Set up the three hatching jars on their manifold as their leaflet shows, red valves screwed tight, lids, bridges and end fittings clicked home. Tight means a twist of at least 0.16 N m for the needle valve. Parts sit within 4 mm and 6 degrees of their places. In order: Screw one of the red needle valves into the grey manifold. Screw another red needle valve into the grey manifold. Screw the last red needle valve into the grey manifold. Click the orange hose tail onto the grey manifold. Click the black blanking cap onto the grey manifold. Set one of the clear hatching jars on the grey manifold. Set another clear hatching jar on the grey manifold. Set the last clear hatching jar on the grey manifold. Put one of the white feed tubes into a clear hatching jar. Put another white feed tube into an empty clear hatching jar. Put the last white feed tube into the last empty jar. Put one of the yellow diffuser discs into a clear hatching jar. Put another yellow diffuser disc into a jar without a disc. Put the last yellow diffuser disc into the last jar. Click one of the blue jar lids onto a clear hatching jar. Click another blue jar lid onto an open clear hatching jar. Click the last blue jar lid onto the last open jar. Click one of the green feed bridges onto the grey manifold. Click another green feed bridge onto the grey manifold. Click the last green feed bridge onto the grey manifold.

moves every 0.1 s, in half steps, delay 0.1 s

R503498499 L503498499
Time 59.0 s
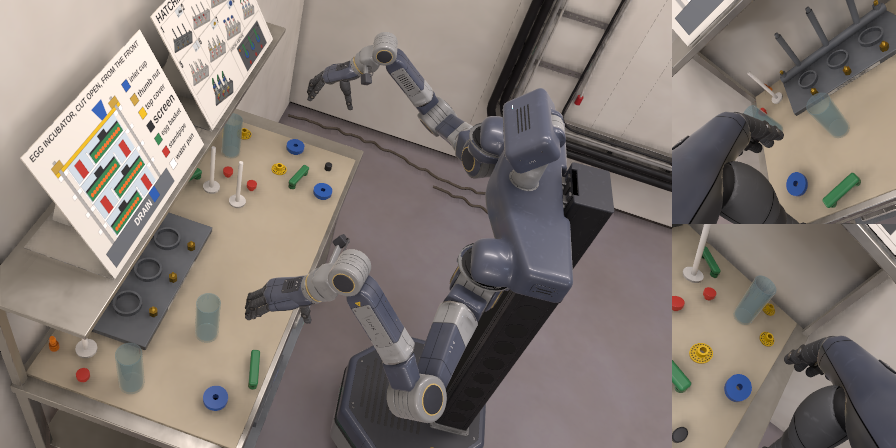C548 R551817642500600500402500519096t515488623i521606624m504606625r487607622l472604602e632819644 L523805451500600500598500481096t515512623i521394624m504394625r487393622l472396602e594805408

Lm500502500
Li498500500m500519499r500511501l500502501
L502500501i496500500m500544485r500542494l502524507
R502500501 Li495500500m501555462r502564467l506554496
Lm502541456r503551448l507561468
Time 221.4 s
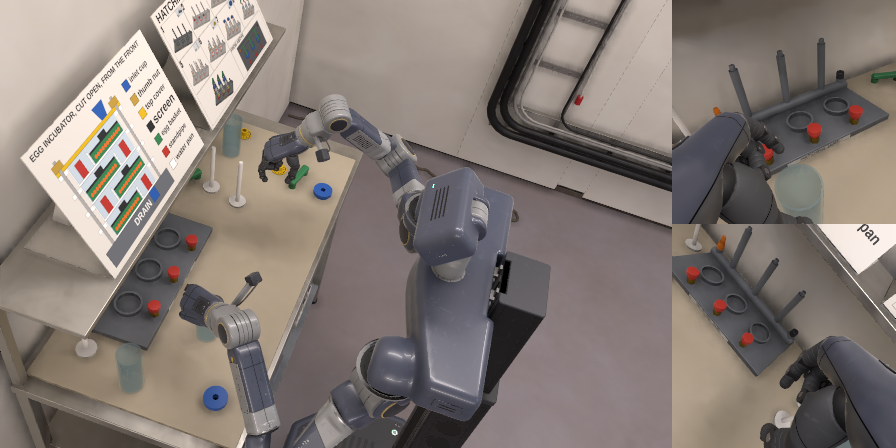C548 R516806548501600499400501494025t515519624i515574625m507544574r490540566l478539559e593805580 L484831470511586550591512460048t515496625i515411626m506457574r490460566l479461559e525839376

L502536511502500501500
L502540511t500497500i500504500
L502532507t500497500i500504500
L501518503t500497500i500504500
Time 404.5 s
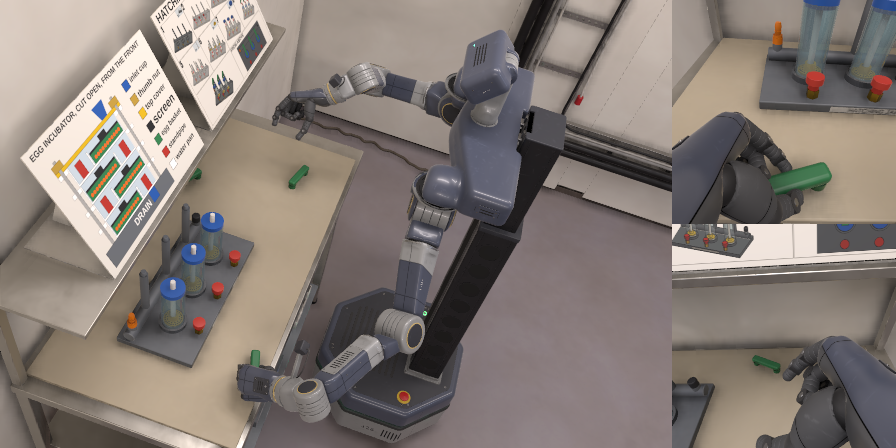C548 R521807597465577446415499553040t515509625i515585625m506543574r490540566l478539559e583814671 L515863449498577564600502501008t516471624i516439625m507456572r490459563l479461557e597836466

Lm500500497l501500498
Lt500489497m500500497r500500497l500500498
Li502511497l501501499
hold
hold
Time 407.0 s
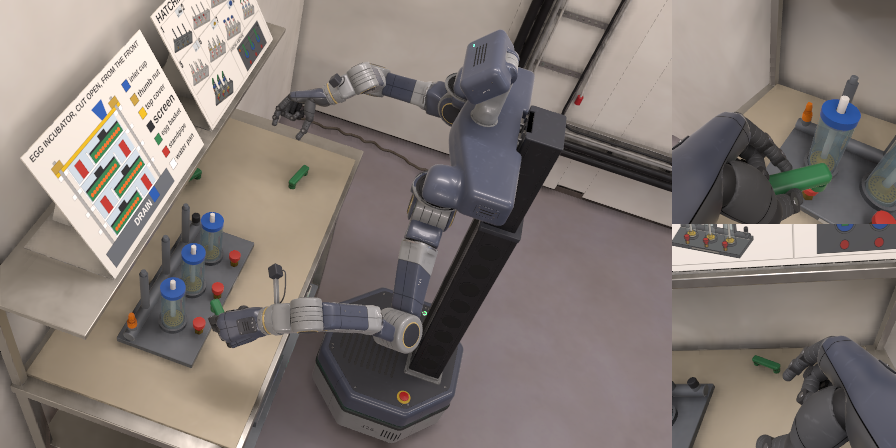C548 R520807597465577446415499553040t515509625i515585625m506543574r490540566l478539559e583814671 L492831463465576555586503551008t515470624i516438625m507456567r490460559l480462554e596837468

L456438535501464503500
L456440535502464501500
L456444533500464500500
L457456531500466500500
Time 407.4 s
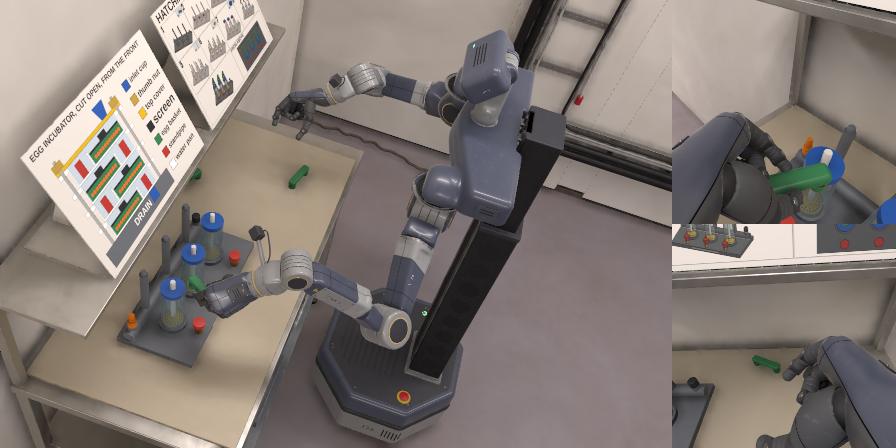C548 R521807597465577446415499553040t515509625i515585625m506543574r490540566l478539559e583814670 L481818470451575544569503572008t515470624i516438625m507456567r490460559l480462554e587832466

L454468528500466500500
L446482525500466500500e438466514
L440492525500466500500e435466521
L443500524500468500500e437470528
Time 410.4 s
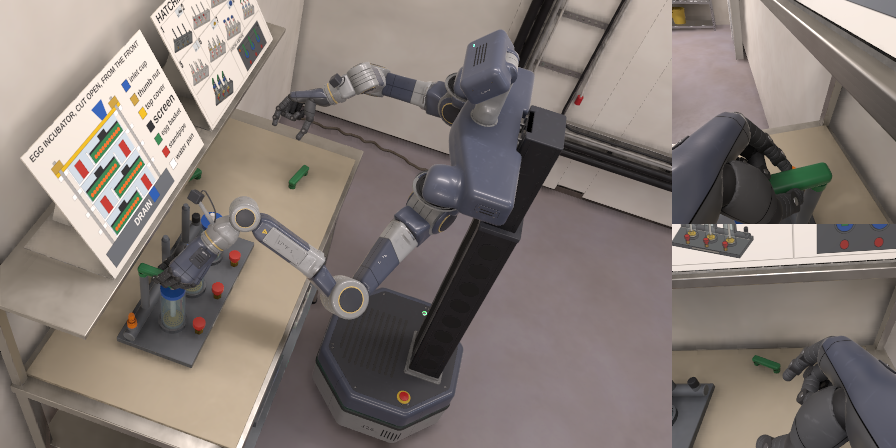C548 R521807597465577446415499553040t515509625i515585625m506543574r490540566l478539559e583814670 L456820479437576516527503596008t516470624i516438625m506456572r490460563l479461557e561821476

L501510503497504501500t502471489i505529487m500500497r500500497
L501516503497504501500t503468486i505531485m500500497r500500497l500500498
L499520502496504501500m500500497l500500498e508506496
L499522502496506499500m500500497r499499497l500500498
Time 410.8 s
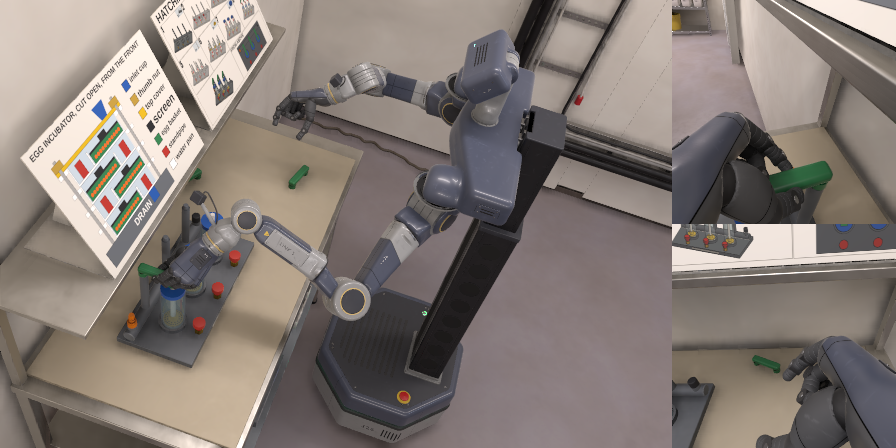C548 R521807597465577446415499553040t515509625i515585625m506543574r490540566l478539559e583814670 L456821479436576515529505595007t517469624i516439625m507456567r491460559l479460554e562823476

L499526502497506497500m500500497l500499498
L499528502
Lm500499498r500499499l500499499
L499526502
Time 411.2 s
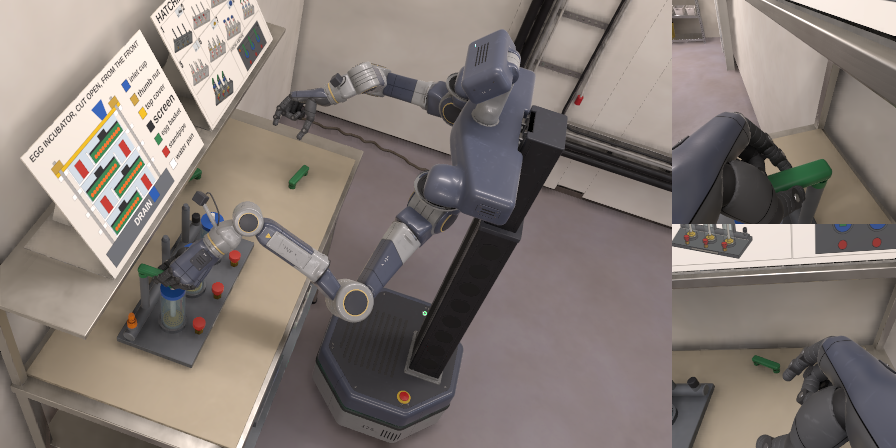C548 R521807597465576446415499553040t515509625i515585625m506543574r490540566l478539559e583814670 L457821479437576515532508594007t519469624i516439625m507456564r490458557l478459552e564823475

L499520502503496497500
L499514502506494496500r500499499l500499499
L499512502
hold
hold
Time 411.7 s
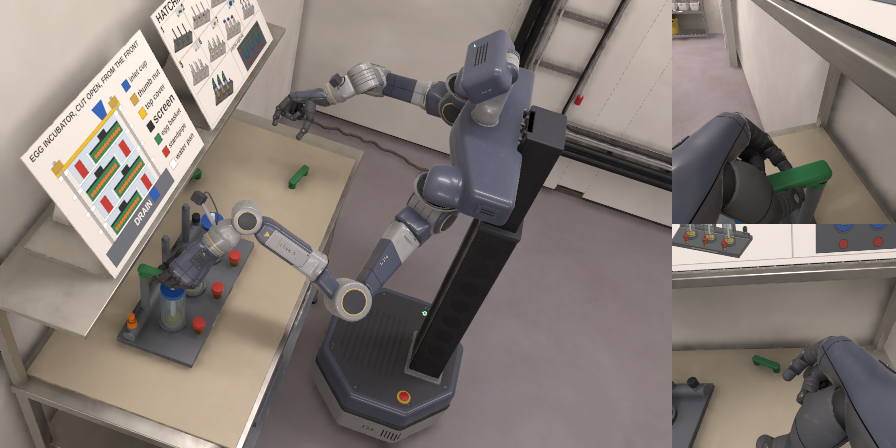C548 R521807597465577446415499553040t515509625i515585625m506543574r490540566l478539559e583814670 L456821479437576515530506595007t518469624i516439625m507455563r490457556l478458551e563822475

L499512502503498499500t501476491i504524490
L499510502t500492498i501509498
L501504503505494498500t500501500i500499500
L501498503506492496500t500502500i499498500
Lt500503500i500497500
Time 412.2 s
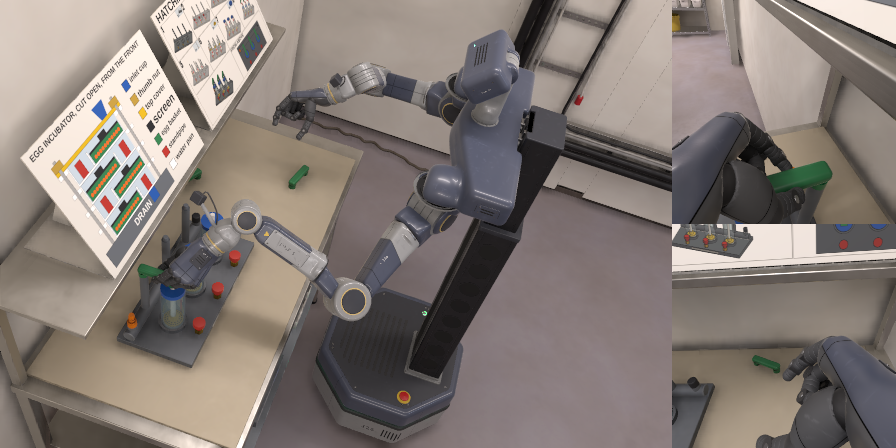C548 R521807597465577446415499553040t515509625i515585625m506543574r490540566l478539559e583814670 L457821479437576515529504596009t518471624i516438625m507455563r490457556l478458551e562822476

L501498504502498501500i500497500
hold
hold
Lt498496500i500504500m500501511r500503510l501503509
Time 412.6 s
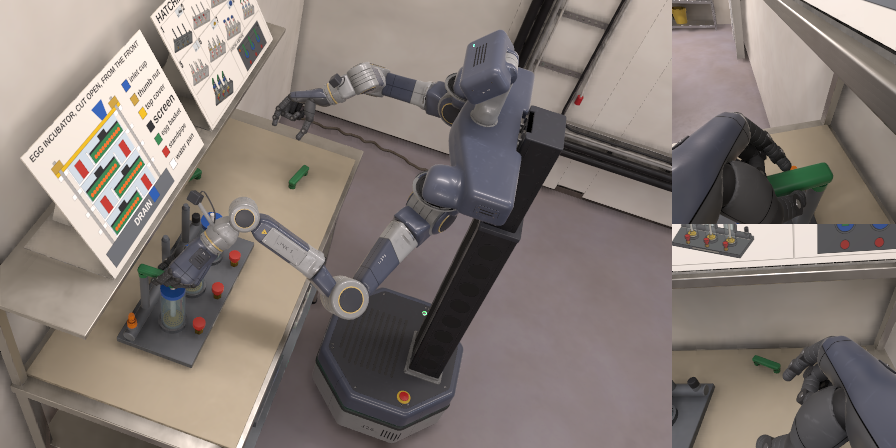C548 R521807597465577446415499553040t515509625i515585625m506543574r490540566l478539559e583814670 L456821478438577515526502596014t517473624i516434625m507455563r490457556l478458551e561821476

hold
Lt498496500i500505500
Lt499501500i499501500
L500502500t500496499i501507498r500500501
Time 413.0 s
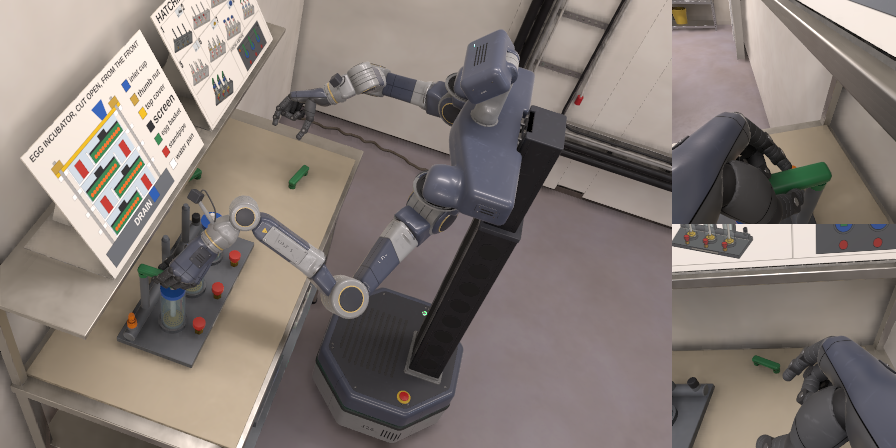C548 R521807597465577446415499553040t515509625i515585625m506543574r490540566l478539559e583814670 L456820479437577515526503596010t515471624i515436626m507456574r490460565l479461560e561821476

Lt501490497i502512496m500500497r500499498l500500497
Lt501486496i503515495r500500497l501500497
Lm500500497r500500497
Lt501486496m500500497r500500497l501499497
L501498503i501513496m500500497
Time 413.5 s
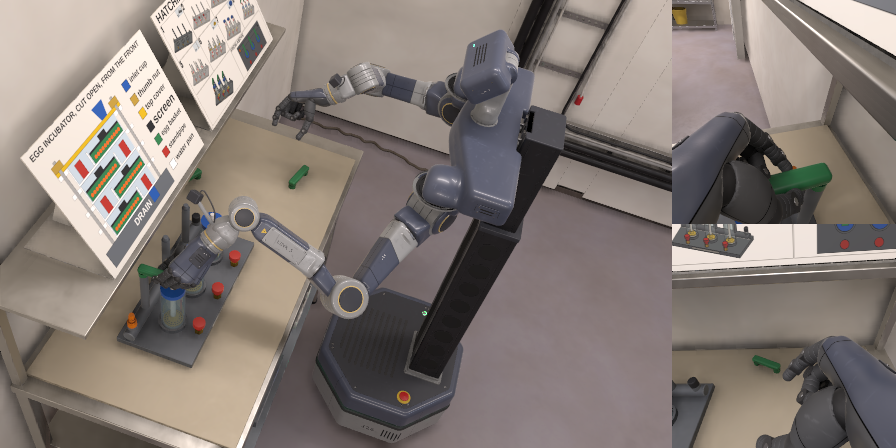C548 R521807597465577446415499553040t515509625i515585625m506543574r490540566l478539559e583814670 L456820479438577515526502596008t516470624i516438625m507456571r490460562l479461557e561821476

Lm500500497r500500497l500500498
L501496503m500500497r500499497l500500498
hold
Lt501489497i502511496m500500497r500499498l500499498
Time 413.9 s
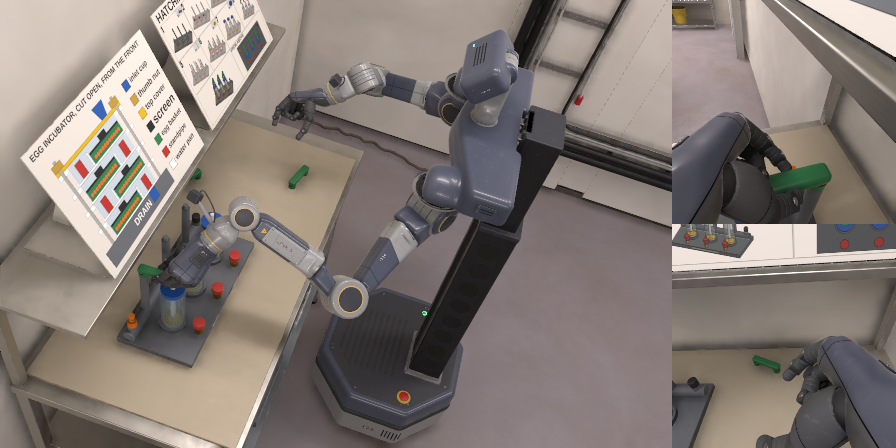C548 R521807597465577446415499553040t515509625i515585625m506543574r490540566l478539559e583814670 L456820479438577515526502596008t515470624i515438625m507456567r490459559l479460554e561821476

L502496501t501493499i501507498m500500497r500499498l500499498
Lt501495499i501506499m500499498
Lr500499500l500499500
Lt501492498i501507498
L501496503t501491498i501509497
L501494503t502489497i502510497r499499499l500500499
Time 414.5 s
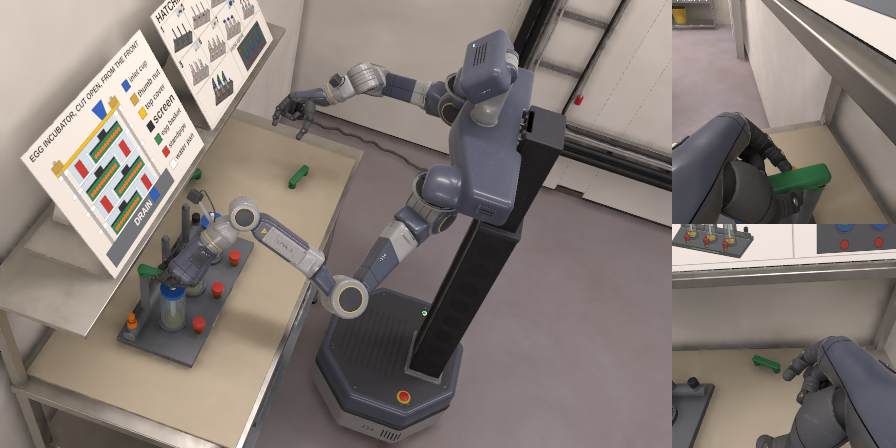C548 R521807597465577446415499553040t515509625i515585625m506543574r490540566l478539559e583814671 L456820479438577515526502596009t515470624i515438625m507455564r490458557l478459552e561821476

Lt502488497i502511497m500500499
L504492501t502487496i502513496
Lt503486496
Lt503485496i502514496
hold
hold
L504496501
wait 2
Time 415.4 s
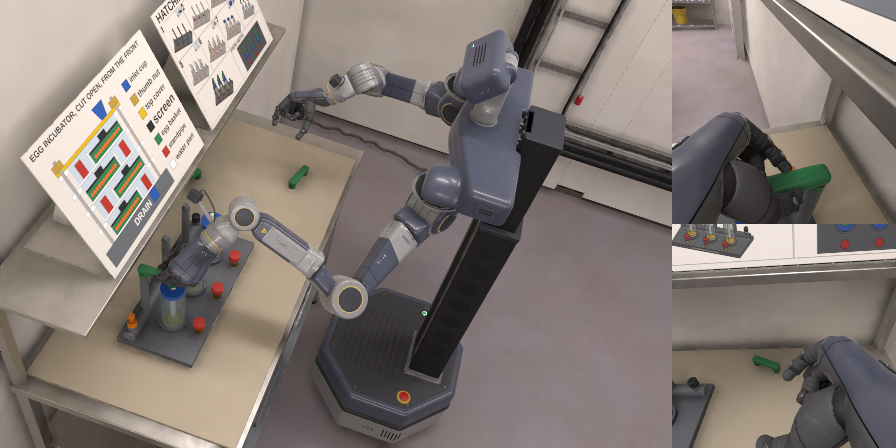C548 R520807597465577446415499553040t515509625i515585625m506543574r490540566l478539559e583814671 L456820479437577515526502596009t515470624i515438626m507455563r489457556l478459551e561821476

hold
R514500520t500499500i500502500 Lt503487496i502512496
R528500542 L502494501t501495499i501505499
R540498565 L502492501t500501500i500499500
R548498579t500499500e563524550 L503490503t500502500i500498500
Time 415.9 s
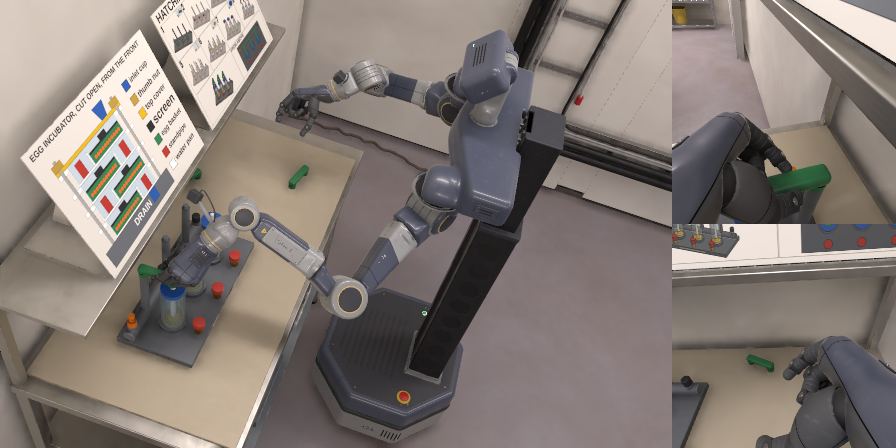C548 R524807602465577446415499553041t515508625i515586625m506543574r490540566l478539559e586815673 L456820479437577515526502596010t514471624i515438626m507455563r489457556l478459551e561821476

R551498582e570524548 L504480506498502499500t501502500i500497500
R549500577e571526540 L506468508494506500500t501503500i500496500
R538500560e556522526 L508464520487510500500t500508500i499491500m500501504r500502503l500500502
R528500542e539514516 L509466533481516500500t500506500i500492500r500501503l500501503
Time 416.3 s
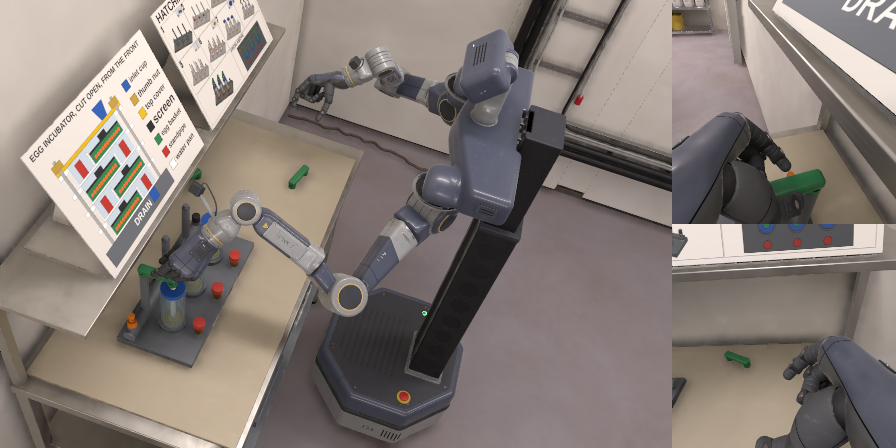C548 R534807619465576446415499553042t515507625i515587625m506543574r490540566l478539559e600821683 L456815480438577515529506595015t515474624i515434626m507455563r489457556l478459551e560819476

R514500520 L513474547477520498500m499500506r500502506l501503504
L517484555475522499500m499500506r500500504l501502505
R502498501 L517492559473524499500m500500506r500500504l501500503
L518498562473526499500i500501500m500501504r500500502l500499503e504498495
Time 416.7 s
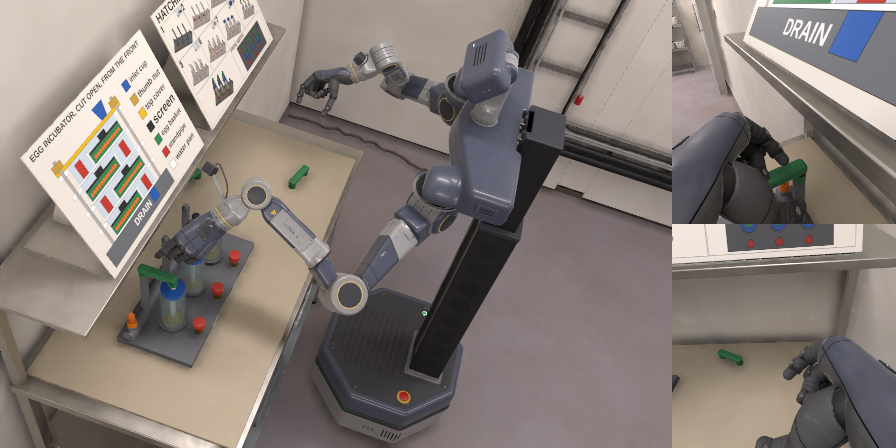C548 R536807623465577446415499553042t515507625i515587625m506543574r490540566l478539559e606823685 L459810490440579510543522587023t515479624i515427626m506456570r490459562l478461556e560817475

L519502566473526499500m500500502r500500502l501500502e501496496
L520502564473524499500m500500502l500500502e501498498
L521504567475524499500r500500502e497498503
L521506567475526498500r500501501l500500501
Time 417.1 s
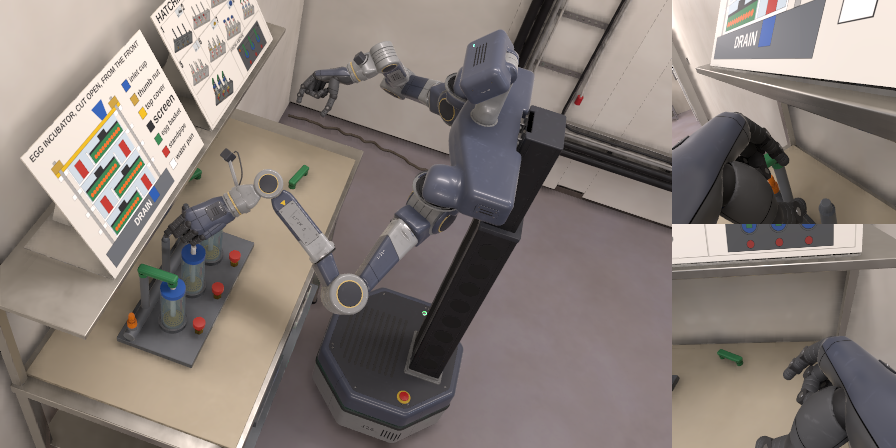C548 R536807623465577446415499553042t515507625i515587625m506543574r490540566l478539559e606823686 L463811504442582504559538572023t515479624i515427626m506456574r490459564l478461559e560817474

L523506566473526497500
L523506566473524499500r500501501
L523506566473524499500e490490505
L523506566473526497500e488484504
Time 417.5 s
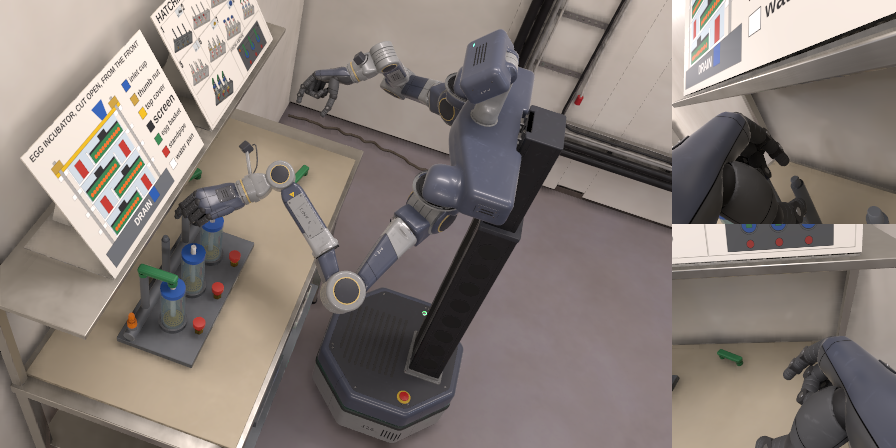C548 R536807623465577446415499553042t515507625i515587625m506543574r490540566l478539559e606823686 L467813518444583498571549550023t515479624i515428626m506456574r490460566l478461560e559816475

L521506565473526497500e484480509
L519508566473524497500e481482512
L515512565474524495500e476480519
L511514563476524491500e476480521
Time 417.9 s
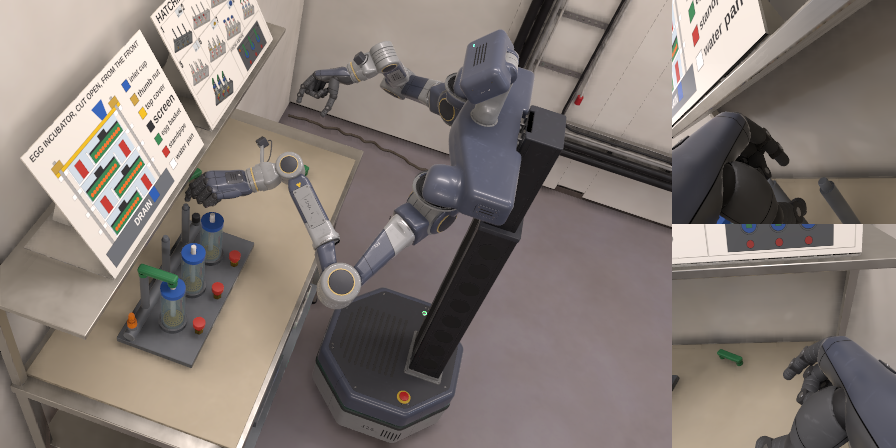C548 R536807623465577446415499553042t515507625i515587625m506543574r490540566l478539559e606823686 L471815532445583491579555525023t515479624i515428626m506456574r490460566l478461560e556813477

L507514564474524491500e472476526
L504512565474522491500e467472533
L502512566474522489500e466472537
L497514567474522489500e466472541
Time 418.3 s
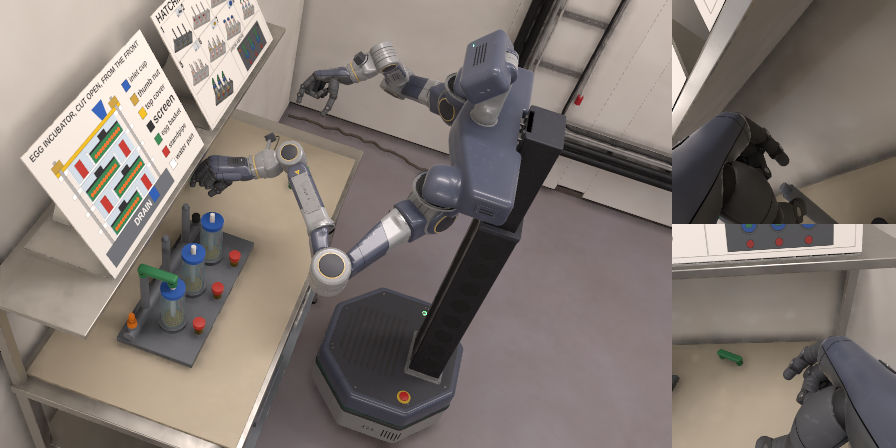C548 R536807623465577446415499553042t515507625i515587625m506543574r490540566l478539559e606823686 L472818546449584483586552500023t515479624i515428626m506456574r490460566l478461560e550807482

L495514568474522489500
L494510570474522489500
L492508569475522487500
L490512571475522487500
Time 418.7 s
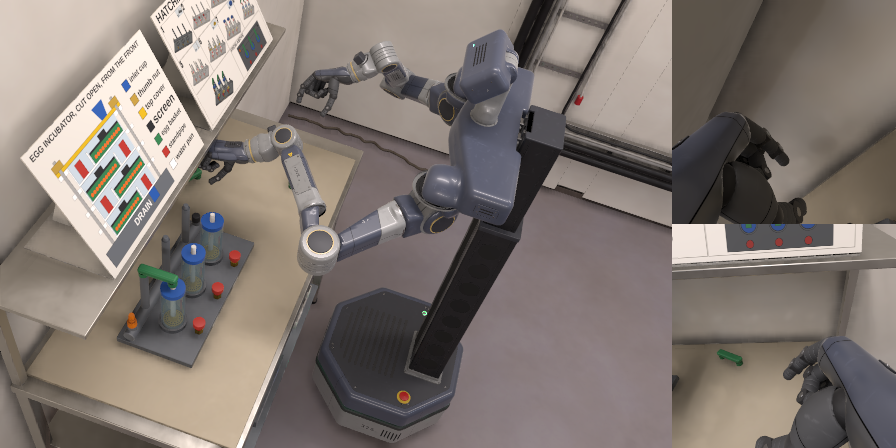C548 R536807623465577446415499553042t515507625i515587625m506543574r490540566l478539559e606823686 L470821561454585474588541476023t515479624i515428626m506456574r490460566l478461560e543802492

L485526571474522489500e473478563
L483542571474522491500
L483556572476522491500
L482568574476520489500
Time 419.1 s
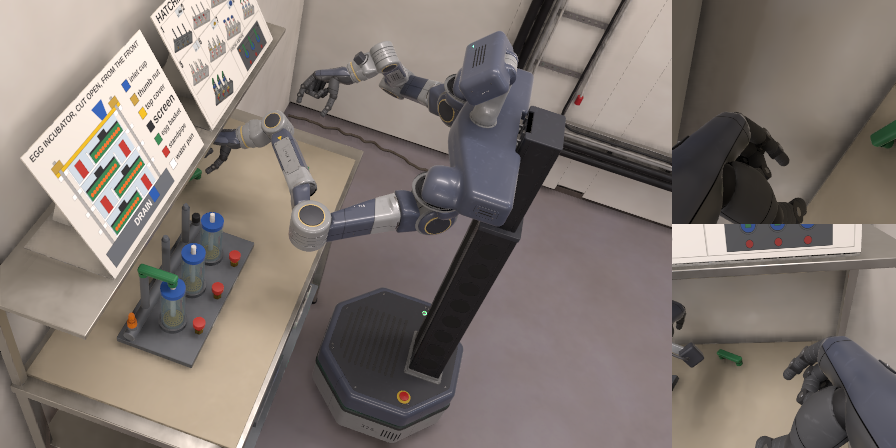C548 R536807623465577446415499553042t515507625i515587625m506543574r490540566l478539559e605823686 L467828576456583465586526455023t515479624i515428626m506456574r490460566l478461560e537797505

L481576570476520489500
L480576567477520492500e496512577
L481572559481518493500
L484562552483516494500
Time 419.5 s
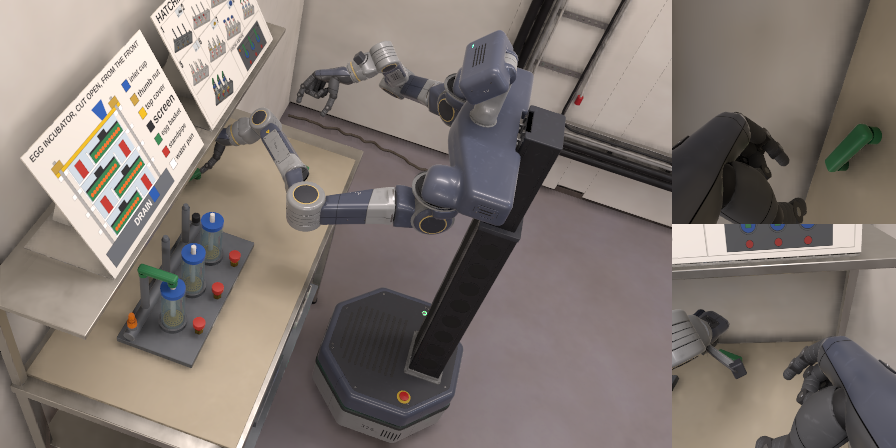C548 R536807623465577446415499553042t515507625i515587625m506543574r490540566l478539559e605823686 L462844591457579456579510440023t515479624i515428626m506456574r490460566l478461560e535800523

L488550538487512495500
L493534525492508497500
L499518510
L502506501500502500500
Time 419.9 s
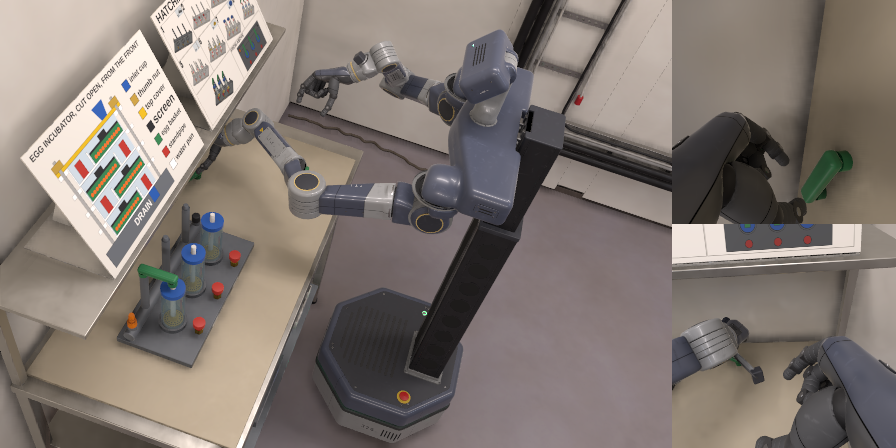C548 R536807624465577446415499553042t515507625i515587625m506543574r490540566l478539559e605823686 L459854599456577453575502434023t515479624i515428626m506456574r490460566l478461560e536804535

hold
hold
hold
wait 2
R501500496
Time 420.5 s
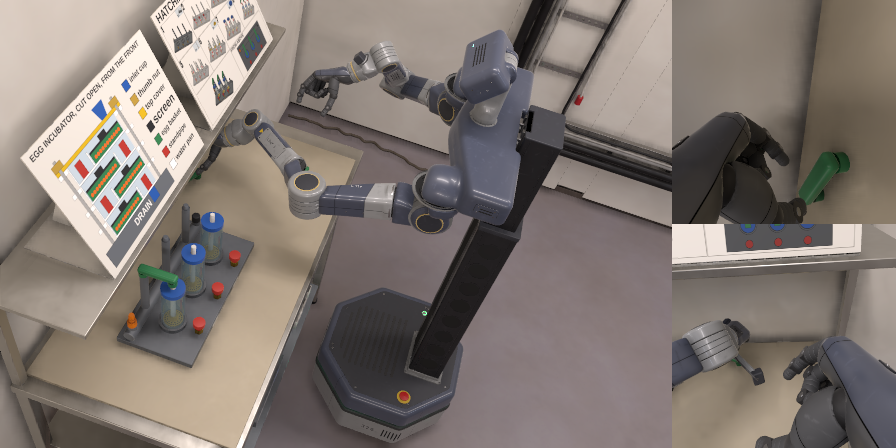C548 R536807624465576446415499553042t515507625i515587625m506543574r490540566l478539559e605823686 L459854599456577453574502433023t515479624i515428626m506456574r490460566l478461560e536804535

hold
hold
hold
L494520492t500495500i499507500
L489542488
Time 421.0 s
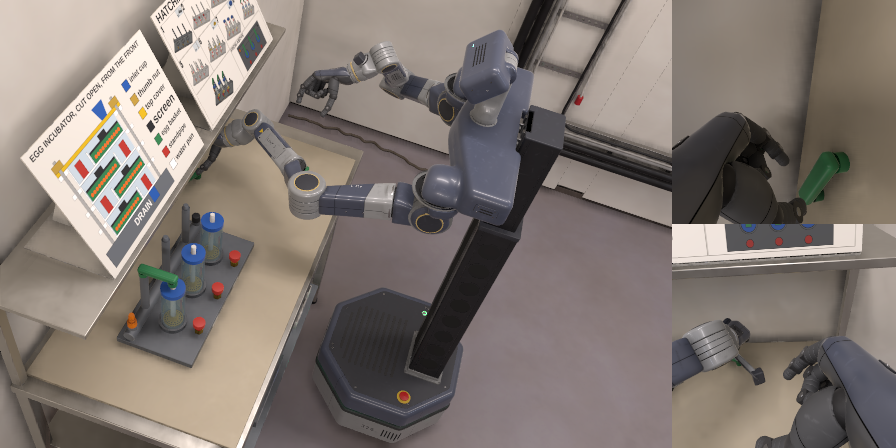C548 R536807623465576446415499553042t515507625i515587625m506543574r490540566l478539559e605823686 L459854599456577453574502433023t515479624i515428626m506456574r490460566l478461560e536804535

L489544488t500495500i500507499
L493530489t500495500i501508499
L496514492t500496500i501507500
L501504496t500496500
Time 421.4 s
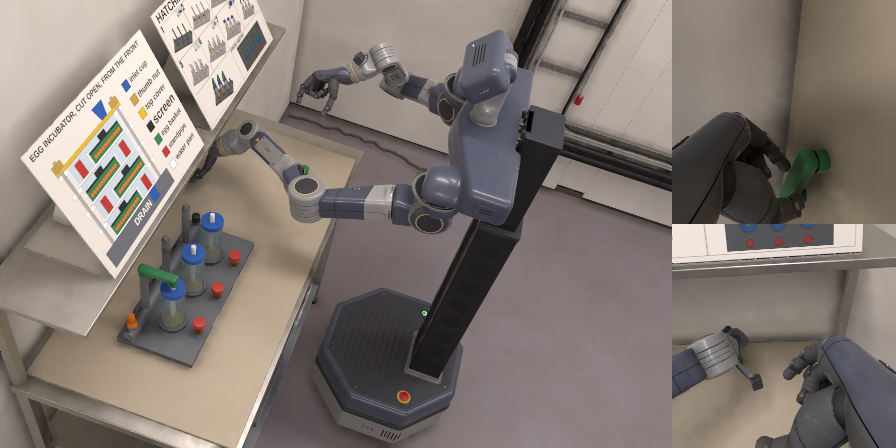C548 R536807623465577446415499553042t515507625i515587625m506543574r490540566l478539559e605823686 L457863597456577453574502433013t515473624i515436625m506456574r490460566l478461560e537808536

Li500502499
Lt501491498i501509497m500500498r500500498l501500498
Lt502485495i503515494m500500497r500500497
Lt502483495i503517494l501500497
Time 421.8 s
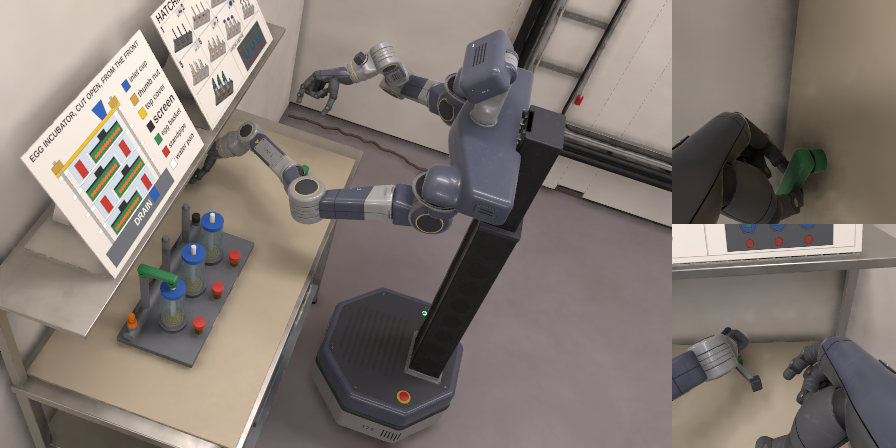C548 R536807623465576446415499553042t515507625i515587625m506543574r490540566l478539559e605823686 L457863597456577453574502433009t515471625i515438626m506456574r490460565l479461559e537809536

Lt502482495i503518494m500500497r500500497
Lm500500497r500500497l501500497
Lm500500497
Lm500500497r500500497l500499498
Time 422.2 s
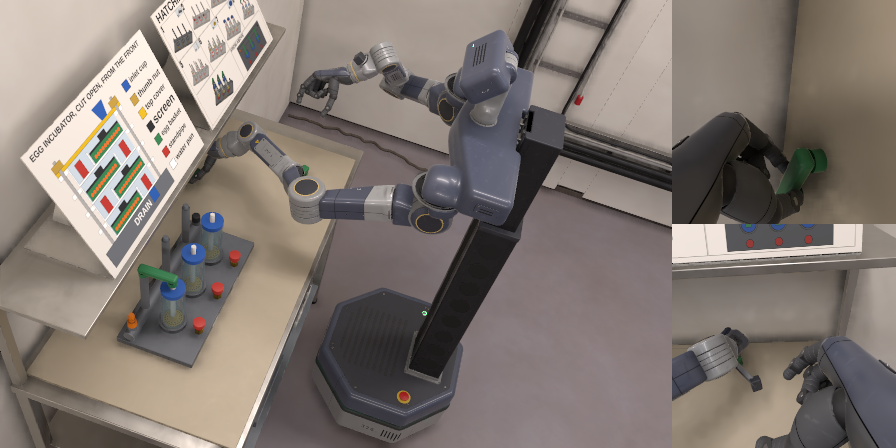C548 R536807623465576446415499553042t515507625i515587625m506543574r490540566l478539559e605823686 L457863597456577453574502433008t515470624i516439626m507456570r490460562l479461556e537809536

Lm500500497l500500498
Lm500500497r500499497l500500498
hold
L501500496m500500497r500499498l500499498
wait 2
Lm500499499r500499499l501501502
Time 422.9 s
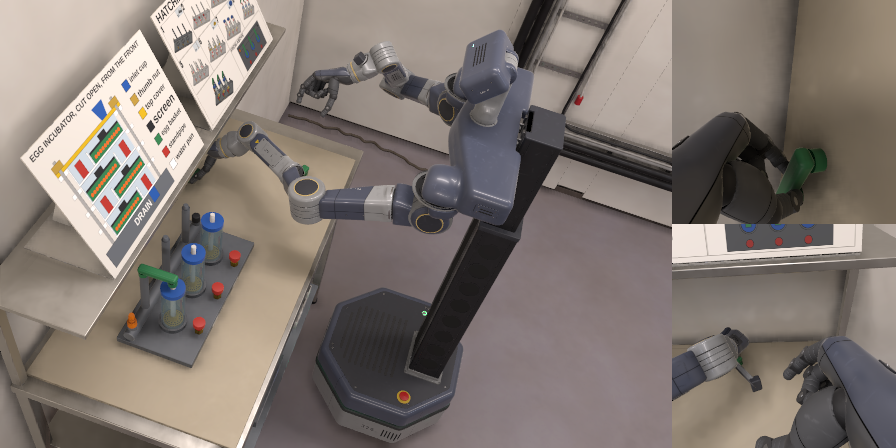C548 R536807623465576446415499553042t515507625i515587625m506543574r490540566l478539559e605823686 L457863597456577453574502433008t515470624i516439626m507456564r490459557l478460552e537809535

hold
hold
Ll501501501
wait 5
L501480496
L502462494e496478494
L507456487502506501500e492476474
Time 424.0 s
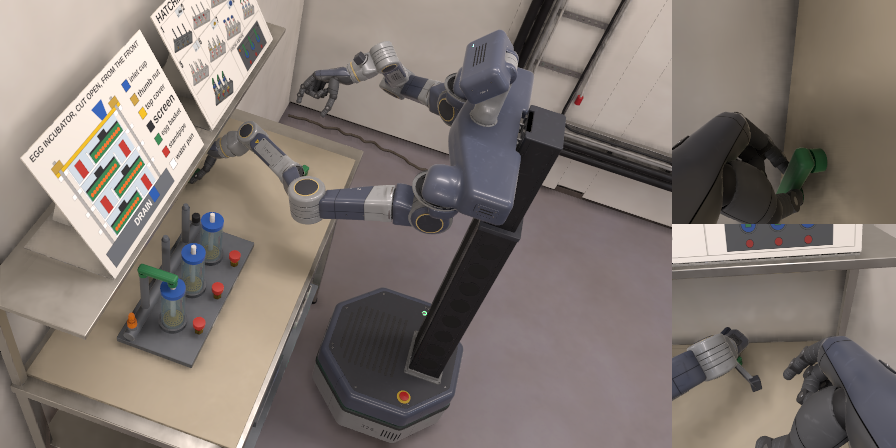C548 R536807623465576446415499553042t515507625i515587625m506543574r490540566l478539559e605823686 L457862596456577453574502433009t515470624i516439626m507455563r490458557l479461554e537808535

L514462473499512502500
L519460452499522502500
L524454438499528502500
L528448427502532501500
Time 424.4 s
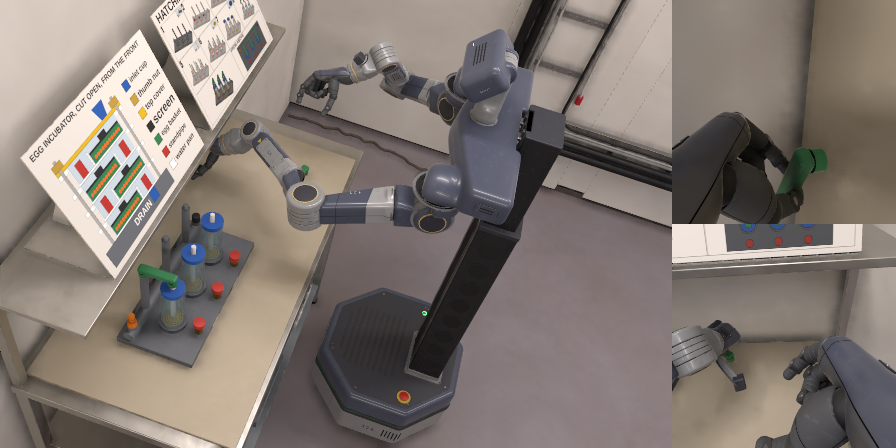C548 R536807623465576446415499553042t515507625i515587625m506543574r490540566l478539559e606823685 L459853591451576457568502427009t515470624i516439626m507455563r490458557l479461554e535804523

L531446424502536501500e525474377
L530444422499538502500e533464382
L530444422499538502500e540460393
L532444422500536500500
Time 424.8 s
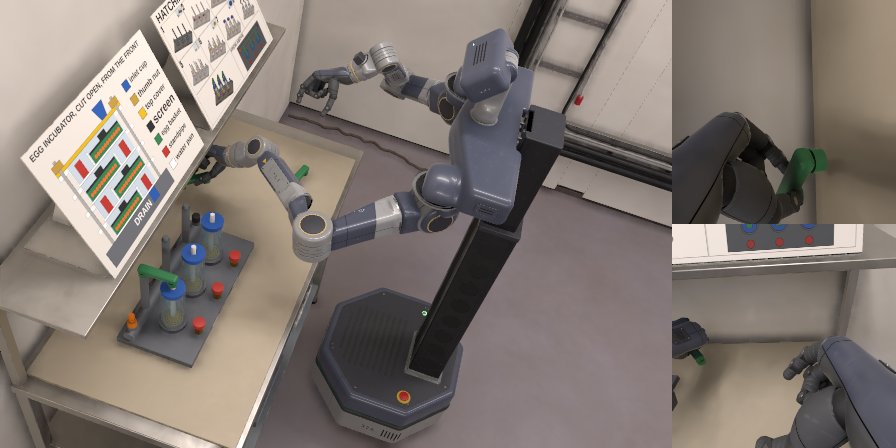C548 R536807623465576446415499553042t515507625i515587625m506543574r490540566l478539559e606823685 L464842576440575471547503412009t515470624i516439626m507455563r490458557l479461554e540798497

L529442423500536500500
L528442423500536500500
L526444422500536500500
L525442424500538500500
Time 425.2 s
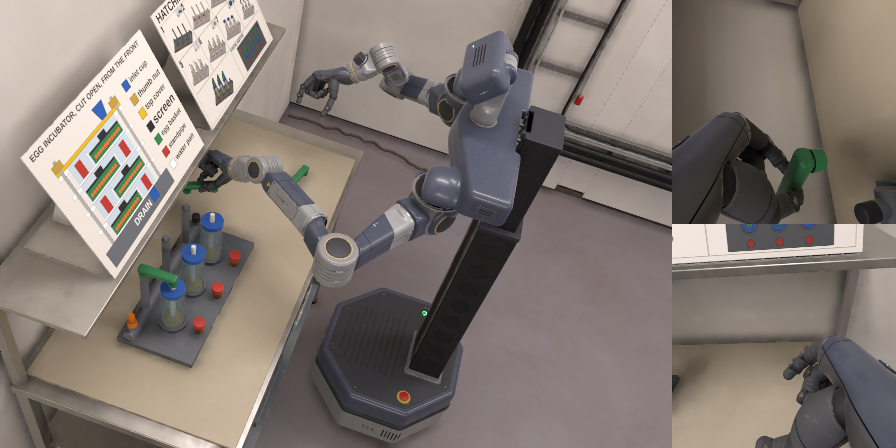C548 R536807623465577446415499553042t515507625i515587625m506543574r490540566l478539559e605823686 L471830559435575488521503402009t515470624i516439626m507455563r490458557l479461554e553791476

L521442425500538500500
L513446428501538498500
L505452432501536498500e514520490
L496464439501532496500e497506503
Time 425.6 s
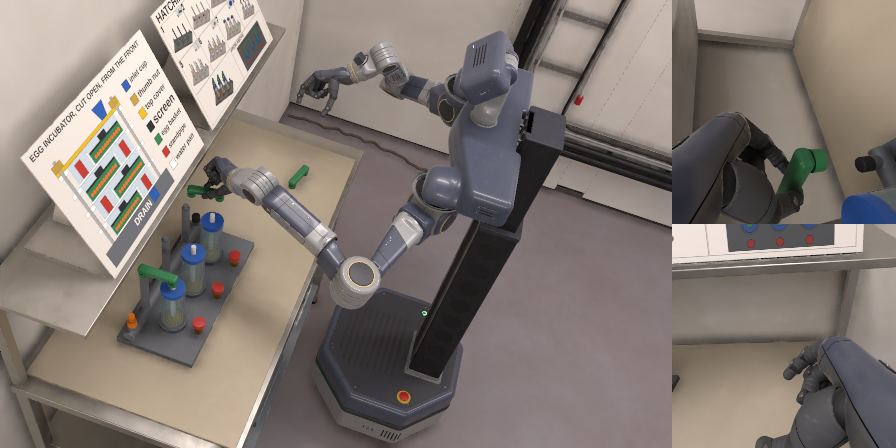C548 R536807623465577446415499553042t515507625i515587625m506543574r490540566l478539559e605823686 L475819544434575506494502400009t515470624i516439626m507455563r490458557l479461554e562796467

L488478449501526496500e485500512
L487494464501520496500
R502498501 L490502473501516498500
L495504485
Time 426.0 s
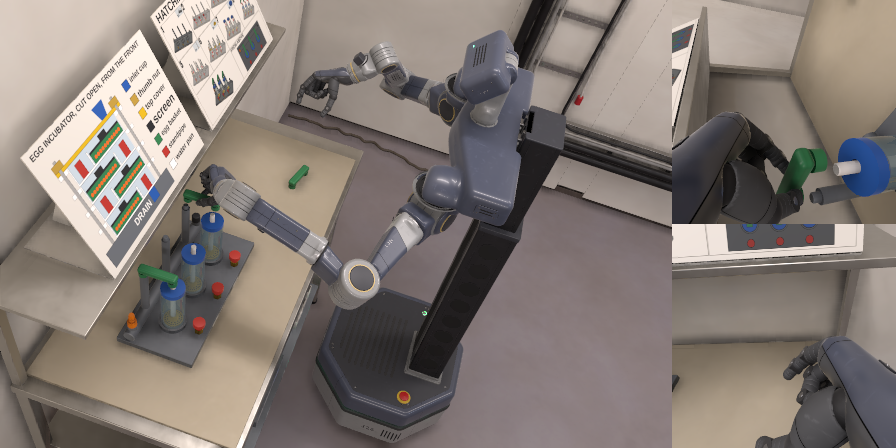C548 R536807623465577446415499553042t515507625i515587625m506543574r490540566l478539559e605823685 L473814533438576520474504404009t515470624i516439626m507455563r490458557l479461554e561797468

L499500496
hold
hold
L502498501498500499500
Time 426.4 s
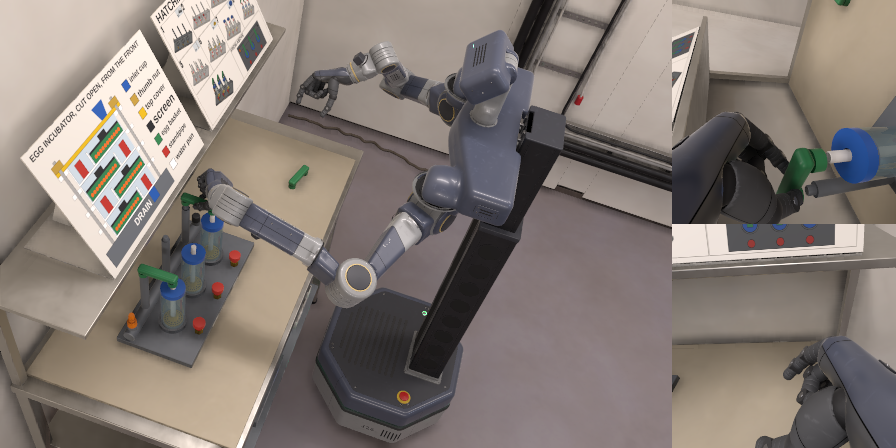C548 R536807623465577446415499553042t515507625i515587625m506543574r490540566l478539559e605823685 L472815531439576522470504405009t515470624i516439626m507455563r490458557l479461554e560798469

hold
L502504505497500501500
L502508507496500501500
L502508505
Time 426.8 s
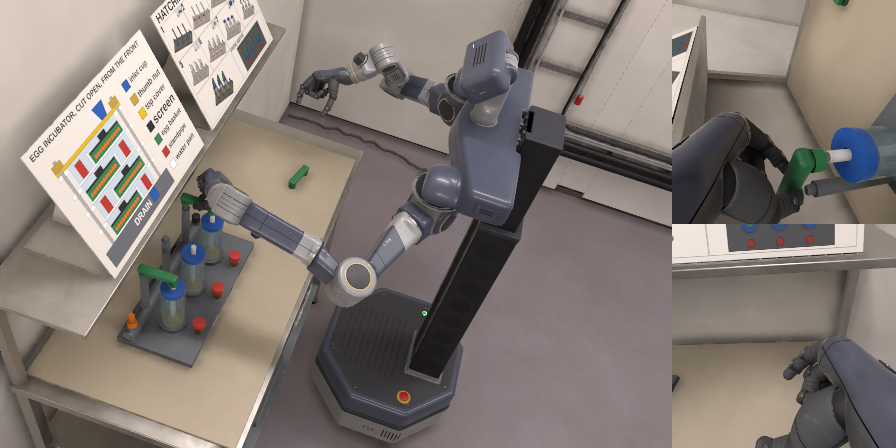C548 R536807623465577446415499553042t515507625i515587625m506543574r490540566l478539559e605823685 L472815531439576521470503405009t515470624i516439626m507455563r490458557l479461554e560797469

L503506503
L504508501
L502508501
L502508501
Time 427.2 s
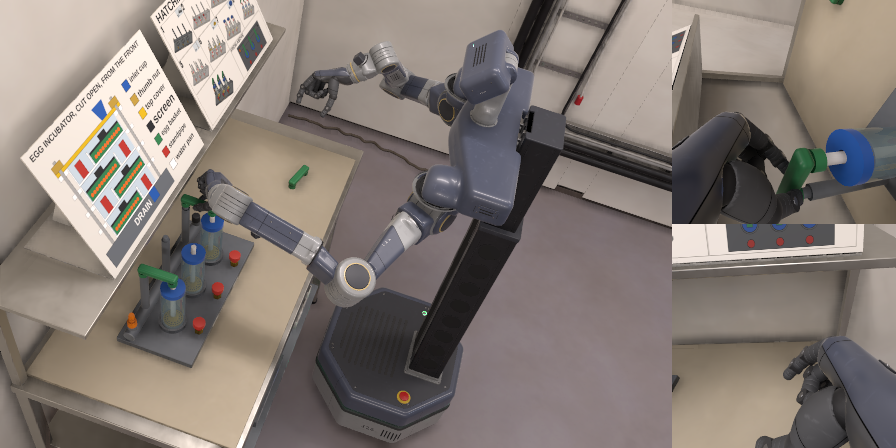C548 R536807623465577446415499553042t515507625i515587625m506543574r490540566l478539559e605823685 L472817532439577520470502405009t515470624i516439626m507455563r490458557l479461554e560798469

L502506501
L504506501
L504508501
hold
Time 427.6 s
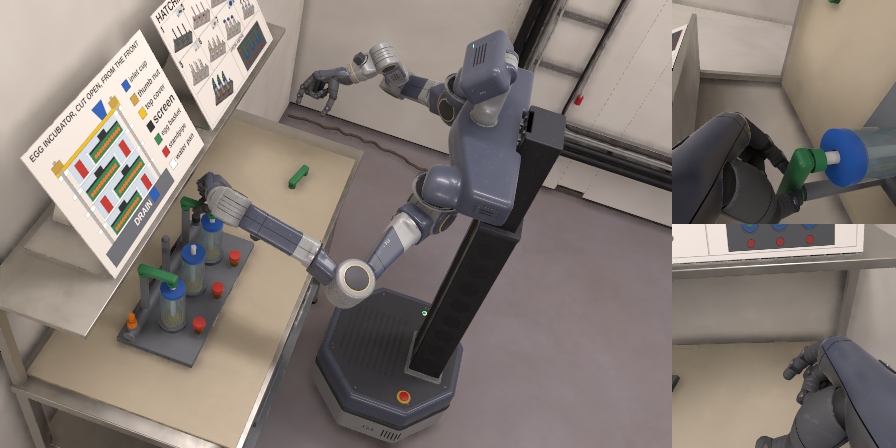C548 R536807623465577446415499553042t515507625i515587625m506543574r490540566l478539559e605823685 L472819532439577520470502405009t515470624i516439626m507455563r490458557l479461554e560799469

hold
hold
L502500501t501487497i502513496l500501501
Lt501495499i501505499l500500501
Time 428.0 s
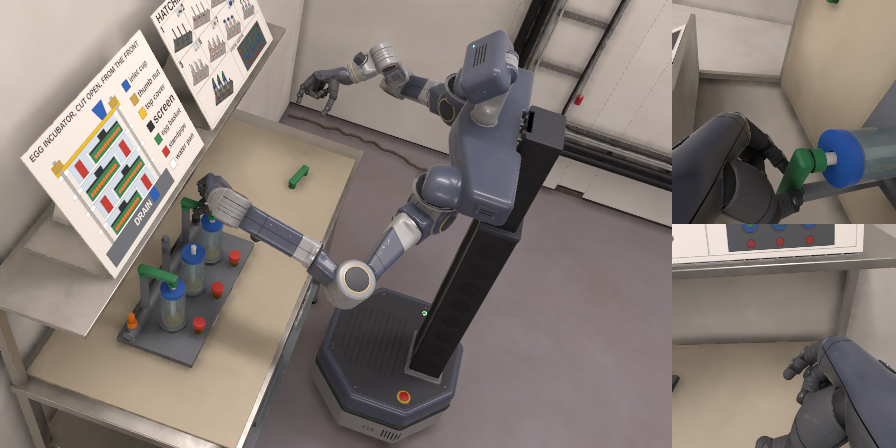C548 R536807623465577446415499553042t515507625i515587625m506543574r490540566l478539559e605823685 L472820532439577520470502405009t515471624i516439626m507455563r490458557l479462554e560800469

Lt500501500i500499500l500499500
Lt500502500i500498500l500499500
Lt500503500i499497500
Lt500504500i499496500
Lt501507500i500492500m500502503r500502503l501500502
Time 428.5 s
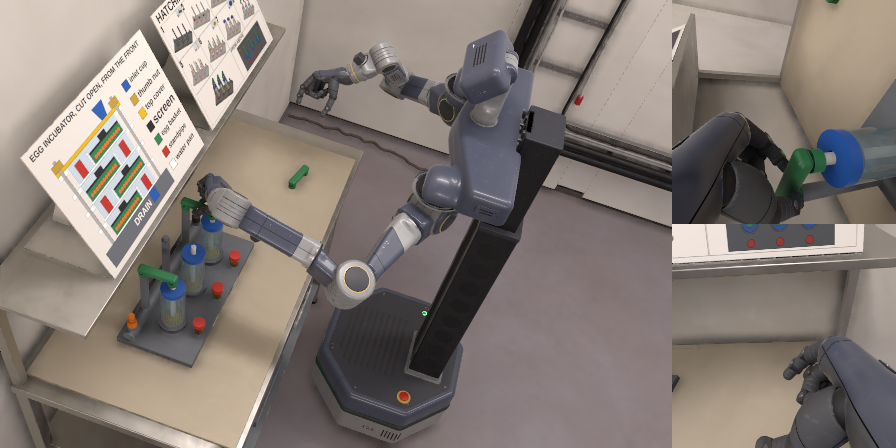C548 R536807623465577446415499553042t515507625i515587625m506543574r490540566l478539559e605823685 L472820532439577520470502405013t514474625i515436626m507455563r490458557l478461554e560800469

Lt501504500m500501504r500501506l500500503
Lt500501500m500501508l501500503
Lr500500503l500499503
Lt500499500m499500506r500500502l501500502
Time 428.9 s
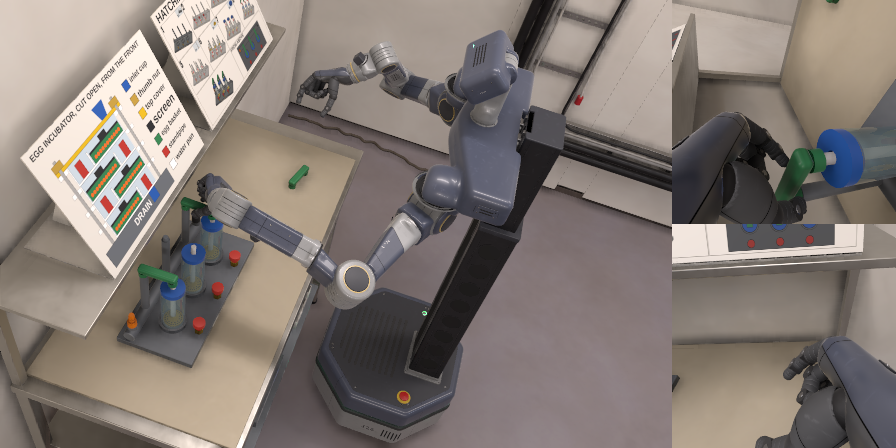C548 R536807623465577446415499553042t515507625i515587625m506543574r490540566l478539559e605823685 L472820532439577520470502405021t515478625i515429626m507457569r490459562l479461557e560800469

Lr500500502l500500502
Lr500500502
Lm500500501r500500502
Lr500500502
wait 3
